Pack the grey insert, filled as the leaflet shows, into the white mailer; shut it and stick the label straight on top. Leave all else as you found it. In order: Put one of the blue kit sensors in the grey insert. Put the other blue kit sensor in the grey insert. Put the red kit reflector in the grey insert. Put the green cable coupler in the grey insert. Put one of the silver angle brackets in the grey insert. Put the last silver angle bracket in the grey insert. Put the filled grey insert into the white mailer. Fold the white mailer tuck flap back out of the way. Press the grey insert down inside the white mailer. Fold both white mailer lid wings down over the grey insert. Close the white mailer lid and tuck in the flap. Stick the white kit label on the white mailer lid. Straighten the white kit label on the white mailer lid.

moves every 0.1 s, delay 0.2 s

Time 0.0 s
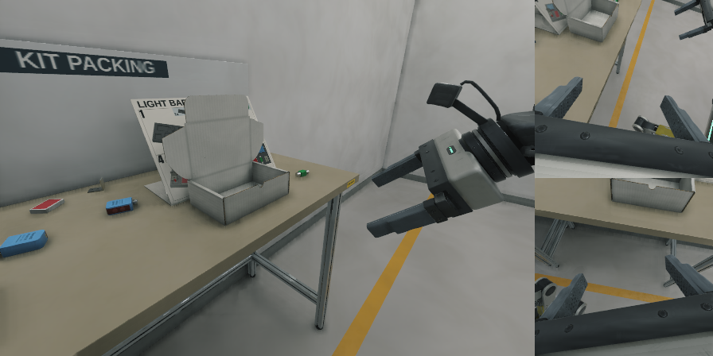C522 R540544326440567543540479589110e613563281 L448521271546555570582503443110e377545222 E473522

hold
R500498500 L500498500
R500493500e500493500 L500493500e500493500
R500486500e500486500 L500486500e500486500
R500479500e500480500 L500480500e500480500
R500475500e500475502 L500475500e500476502
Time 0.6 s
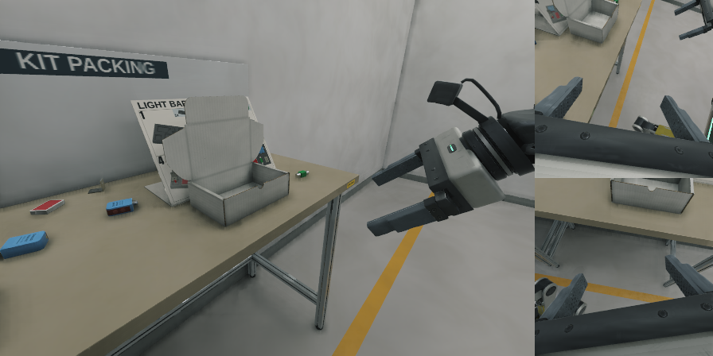C522 R540543326440567543540479589110e613563282 L448521271546555570582503443110e377545222 E473522

R500475500e500475502 L500475500e500475502
R500478500e500478501 L500478500e500478501
R500480500e500480500 L500480500e500480500
R500480500e500480500 L500480500e500480500
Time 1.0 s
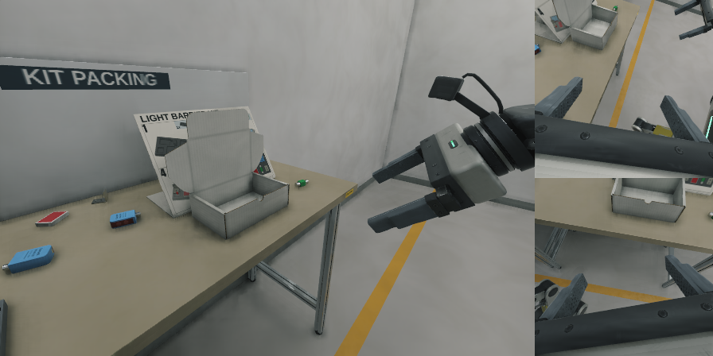C522 R540542326440567543540479589110e613561282 L448519271546555570582503443110e377544223 E473522

R500481500e500481499 L500481500e500481499
R500480500e500480499 L500480500e500480500
R500479500e500479500 L500479500e500479500
R500479500e500479500 L500479500e500479500
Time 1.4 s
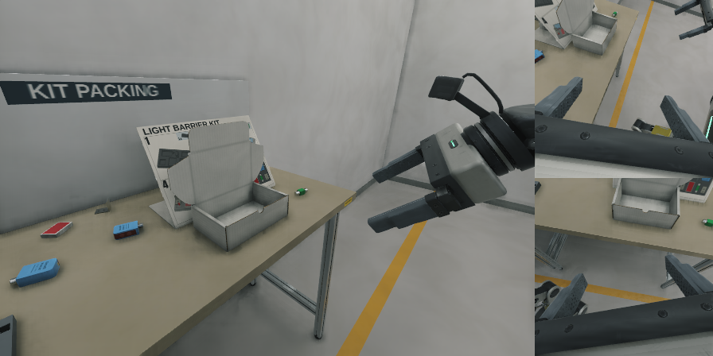C522 R540542326440567543540479589110e613562282 L448520271546555570582503443110e377544223 E473522

R500480500e500480500 L500480500e500479499
R500480500e500480500 L500480500e500480500
R500483500e500483499 L500483500e500483499
R500489500e499489497 L500489500e499488497
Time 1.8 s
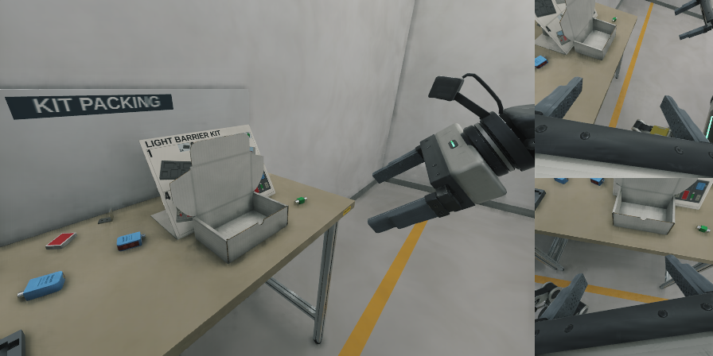C522 R540542326440567543540479589110e613561282 L448519271546555570582503443110e377544223 E473522

L500496500
hold
hold
hold
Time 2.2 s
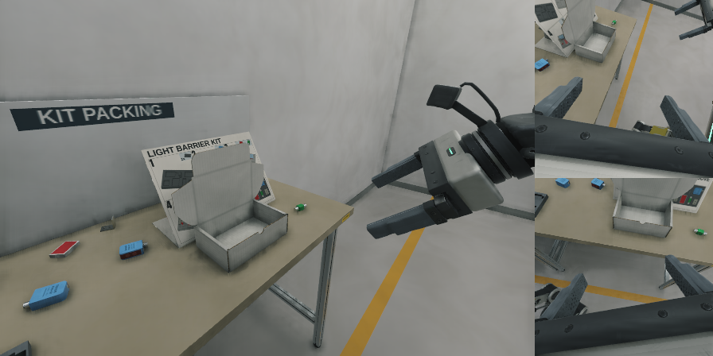C522 R540544326440567543540479589110e613564281 L448522271546555570582503443110e377546222 E473522

hold
E504502
E524513
E555530
E587549
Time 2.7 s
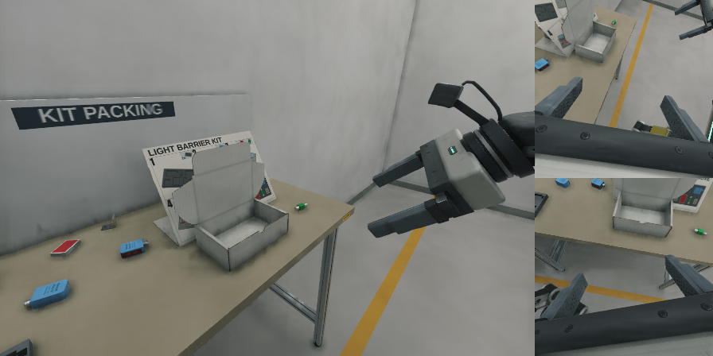C523 R542543325441567545542479588110e614563279 L449521272548555569581503441110e377545225 E475522

E608560
E611562
E594552
E561534
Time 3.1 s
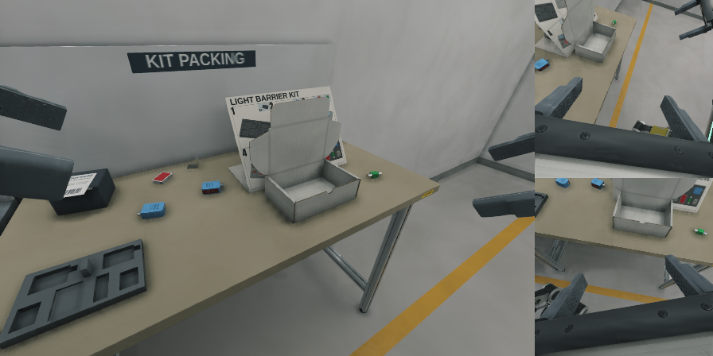C536 R578538300463567564573479564110e626557230 L472515289571555544551503414110e387540274 E498535

hold
hold
hold
hold
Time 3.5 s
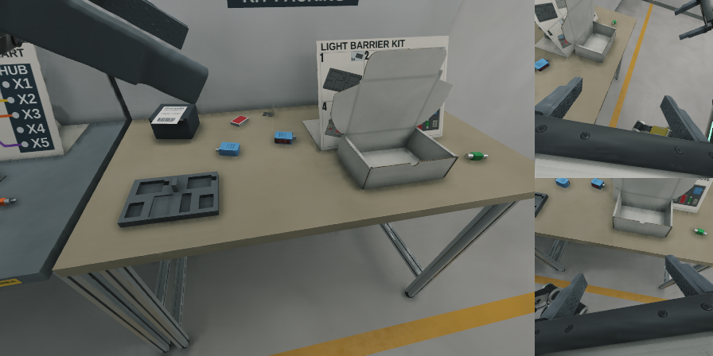C542 R592535283477567571585479548110e624555204 L486513294578555529532503405110e399537297 E510542

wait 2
L511497517500493500495
L522495535499485500491
L528494542499482500500
L527494542499481500495
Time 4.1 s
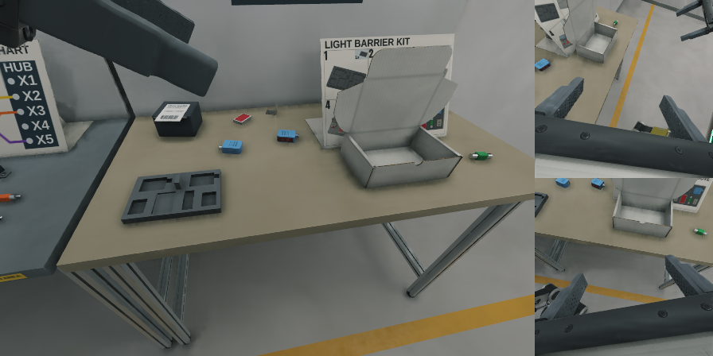C542 R592535283478567571585479547110e624555204 L489512299576555534539503408101e403534301 E510542

L526494541499481500500
L526494541500481500495
L526494542500481500500
L525494542500482500496
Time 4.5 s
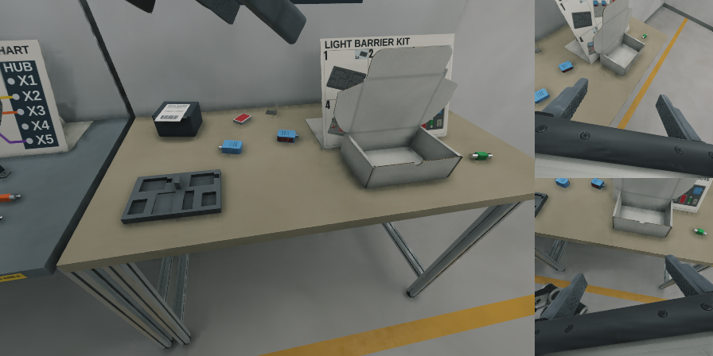C542 R592535283478567571585479547110e624554204 L501510317564556552562501421091e416525307 E510542

L525493541500482499500
L525493541499481499495
L525494541499481500500
L524495538500483500500
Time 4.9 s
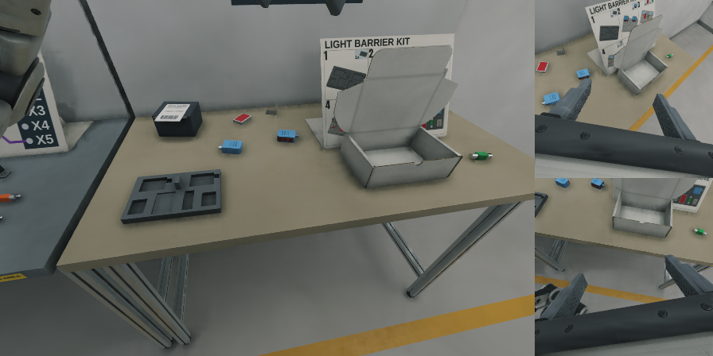C542 R592535283478567571585479547110e624554204 L511507334549557566580501441082e430518310 E510542

L515496523501489499500
L505498508
hold
L499500500500500500500
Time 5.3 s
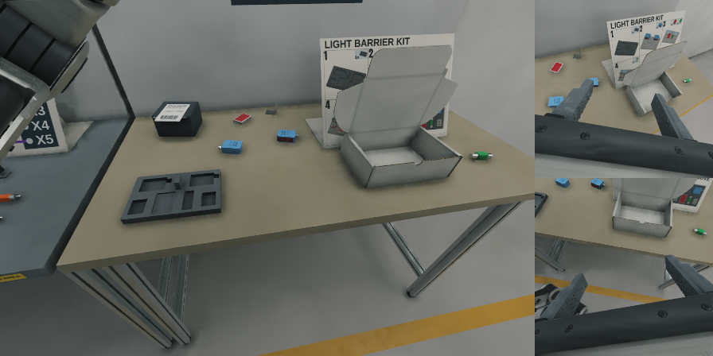C542 R592535283477567571585479547110e624554204 L519505347535557574591500458082e440514310 E510542

hold
B500500495
B500500485
B500500474
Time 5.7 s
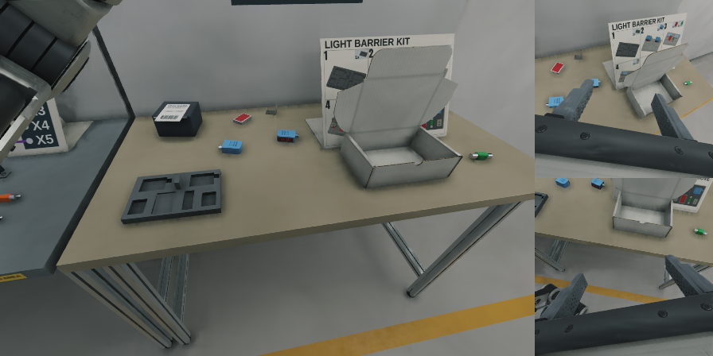C542 R592535283477567571585479547110e624555203 L519505347534557574591500458082e441514311 E510542

L502500500 B500500464
R501500499 B500500455
B500500446
B500500439
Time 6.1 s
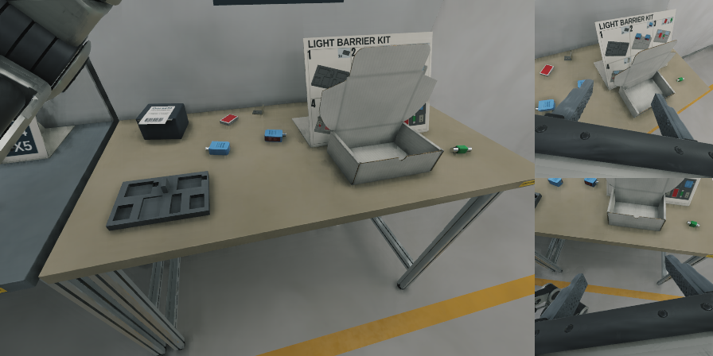C542 R592535283477567571585479547110e624555201 L519505347535557574591500458082e442514312 E510542

B500500432
L501500500 B500500427
B500500423
R500500499 B500500421
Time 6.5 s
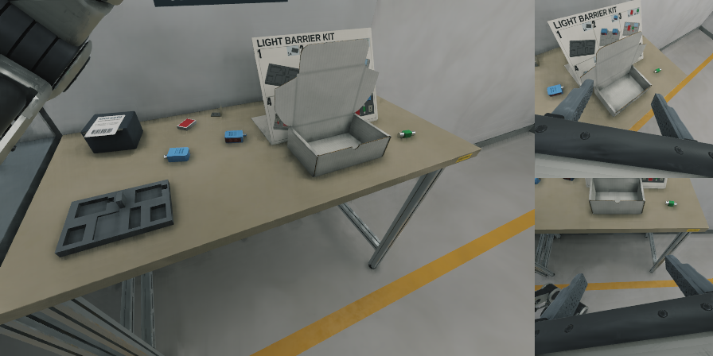C542 R592535283477567571585479547110e624555200 L519505347535557574591500458082e443514312 E510542

B500500420
B500500420
B500500422
B500500425
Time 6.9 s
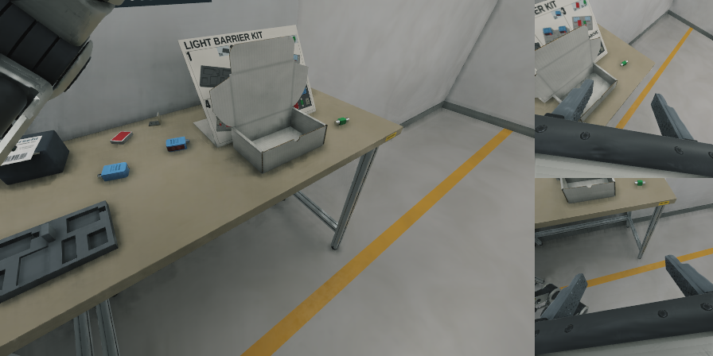C542 R592535283477567571585479547110e624555200 L520505347534557574591500458082e444514312 E510542

B500500430
B500500436
R500500501 B500500443
B500500451
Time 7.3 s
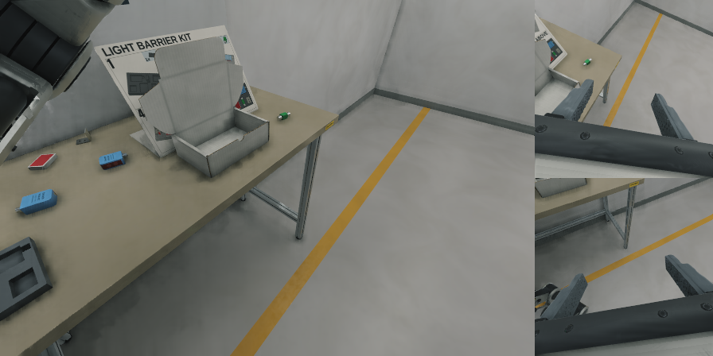C542 R592535283477567571585479547110e624555201 L520505347534557574591500458082e443514312 E510542

L499500500 B500500460
B500500470
R499500501 L499500500 B500500480
L499500500 B500500491
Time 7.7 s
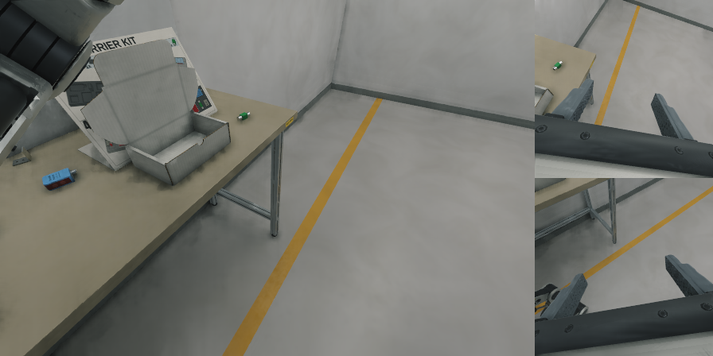C542 R592535283477567571585479547110e624555203 L519505347534557574591500458082e441514311 E510542

B504500498
L499500500 B512500501
B523500500
R500501502 B533500500
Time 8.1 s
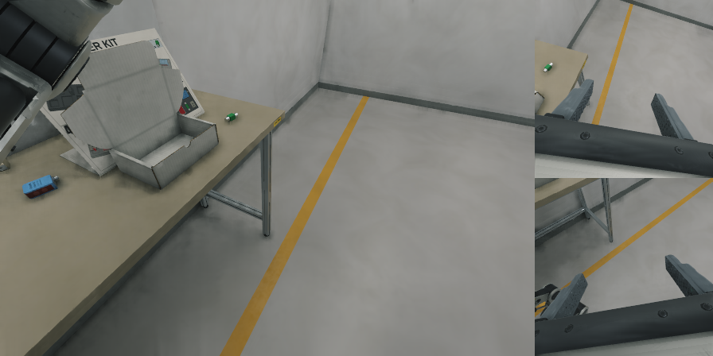C542 R592535283477567571585478547110e624555205 L519505347535557574591500458082e441514312 E510542

B543500500
B551500500
B557500499
B562500499
